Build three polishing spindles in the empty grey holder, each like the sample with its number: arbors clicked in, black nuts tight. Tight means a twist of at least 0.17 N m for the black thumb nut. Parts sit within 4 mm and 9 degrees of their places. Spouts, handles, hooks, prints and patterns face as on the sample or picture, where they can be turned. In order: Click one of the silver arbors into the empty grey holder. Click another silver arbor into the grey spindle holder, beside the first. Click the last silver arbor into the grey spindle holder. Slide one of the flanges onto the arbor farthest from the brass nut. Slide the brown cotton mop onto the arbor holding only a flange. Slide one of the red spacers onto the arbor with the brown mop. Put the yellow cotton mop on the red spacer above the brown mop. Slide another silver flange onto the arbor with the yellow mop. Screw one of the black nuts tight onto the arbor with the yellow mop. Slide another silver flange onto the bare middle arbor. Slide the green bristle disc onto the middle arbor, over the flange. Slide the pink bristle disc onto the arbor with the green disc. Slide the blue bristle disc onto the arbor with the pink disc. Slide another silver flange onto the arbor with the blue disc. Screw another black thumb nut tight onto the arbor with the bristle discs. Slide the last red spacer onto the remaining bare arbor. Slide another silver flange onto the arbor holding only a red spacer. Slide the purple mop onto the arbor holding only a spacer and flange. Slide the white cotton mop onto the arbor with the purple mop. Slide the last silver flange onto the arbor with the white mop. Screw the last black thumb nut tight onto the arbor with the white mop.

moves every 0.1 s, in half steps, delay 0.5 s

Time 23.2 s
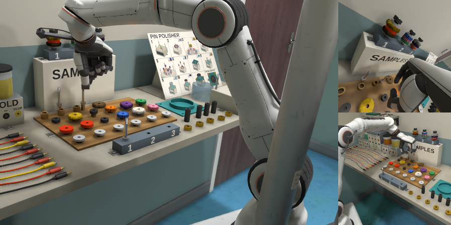C521 R440589530507600506508493599008t524546655i525588656m509562605r486557594l470556585e526520438

R497514512502512502500
R500510504
R502502500500502500500
hold
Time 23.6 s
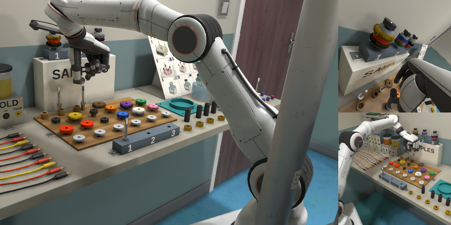C521 R435588536504600505536494593008t524546655i525588656m509562605r486557594l470556585e514532446

hold
hold
hold
hold
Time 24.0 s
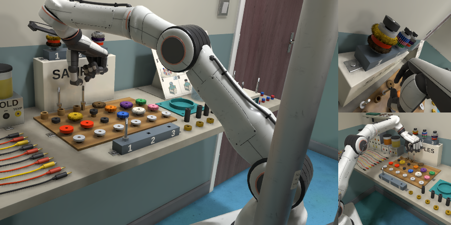C521 R435590538503600506542494591008t524546655i525588656m509562605r486557594l470556585e511536448

hold
R504496498
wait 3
R500506500
R500514502
R500524502
R500530500
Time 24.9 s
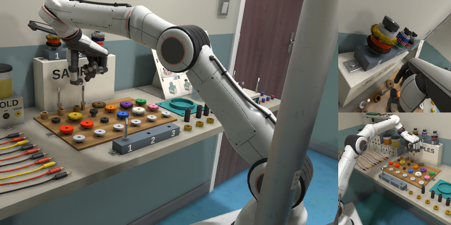C521 R435590538503600505542494591008t524546655i525588656m509562605r486557594l470556585e511536448

R502532500
R502530500
R504522500
R502516498
R502506498
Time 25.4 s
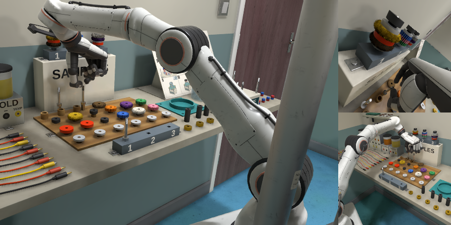C521 R434594538503600505542494591008t524546655i525588656m509562605r486557594l470556585e511537448

hold
hold
Rt500503500i500498501
Rt500505500i500496501
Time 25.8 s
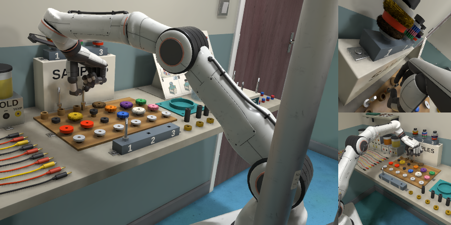C521 R434601539503600505542494591008t524546655i525588656m509562605r486557594l470556585e511537448

Ri500495500
Rt500503500i500494500
Rt500502500i501494500
Rt500503500i501495500
Rt500503500i501494500
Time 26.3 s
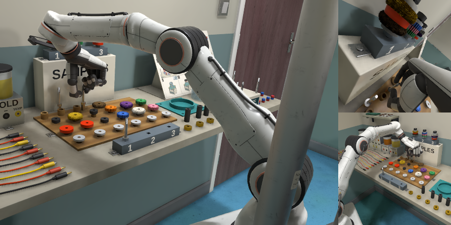C521 R434601538503600505542494591006t525547655i525587657m509562605r486557594l470556585e511537448

Rt500499500i500498500
Rt500501499i500498498m500500499r500500499l500500499
Rt500504497i500496496m500500496r500500496l500500496
Rt501507496i501494496m500499495l501500496
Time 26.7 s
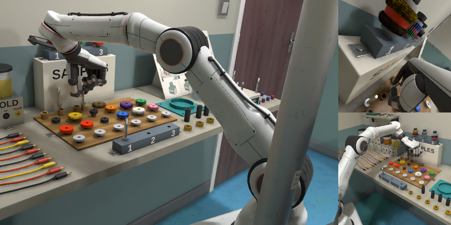C521 R434601538503600505542494591000t525551655i526580657m509562605r486557594l470556585e511537448

R504486500t501506497m500500495r500500496l501501496
R504472498t501506498m500500495r500500496l501501496
R511450493i501495498m500500496r500500496
R519440486500502502500m500500496r500501496l500501497
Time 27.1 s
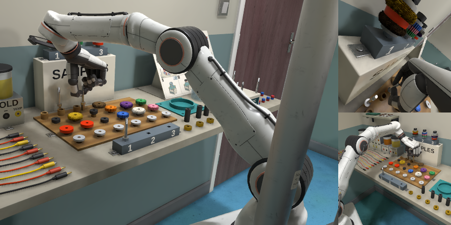C521 R434601538503600505542494591000t524552655i526578657m509562605r486557593l470556584e511537448

R545454468500506502500m500500496r500501496l500501497
R569480450500508500500m500500496r500501496l500501497
R579494441500510498500m500500496r500501496l500501497
R582498437500510498500
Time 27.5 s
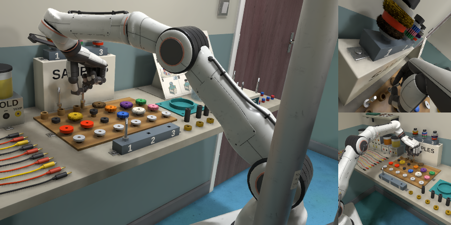C521 R434598538503600505542494591000t524553654i527577656m509562598r486557588l470557579e512535447

R584500437498510498500m500501497r499502498l500501498
R584500435498512498500
R582500437498512498500
R582500439498510498500m500501499r500502499
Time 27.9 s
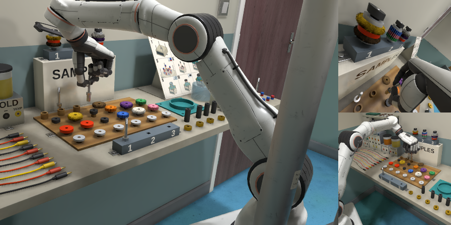C521 R444590530502600506546494589000t524553654i527577656m509562593r486558583l470558575e523523440

R584500439498510498500
R584500437498512498500
R584500435498512498500
R582500437498510498500
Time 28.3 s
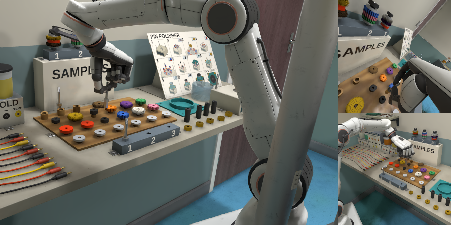C521 R462591516502600506553494585000t524553654i527577656m509563589r486559580l469559573e538512430

R577502443498510496500
R566504452498510496500
R545512468
R519518486
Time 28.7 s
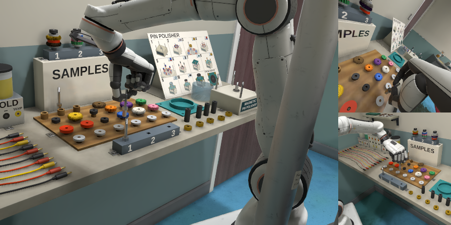C521 R479591503502600506559494581000t524553654i527577656m509564589r486561580l469559572e553506421

R504516496496502498500
hold
hold
hold
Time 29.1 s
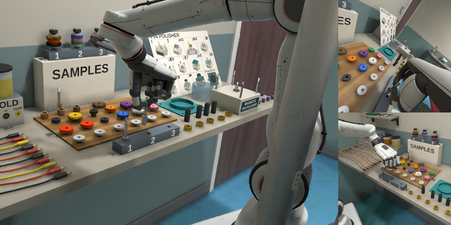C521 R494592491503600506564493576000t524553654i527577656m509564589r486561580l469559572e565504414

hold
hold
R502500500
hold
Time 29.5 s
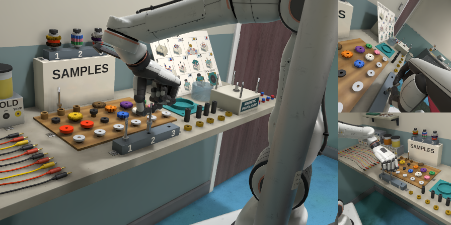C521 R495594490504600505565494576000t524553654i527577656m509564589r486561580l469559572e564505415

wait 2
R500500500502506498500
R500502500502514498500
R498506500502518496500
R500508500502518496500
R500508500
R502506500
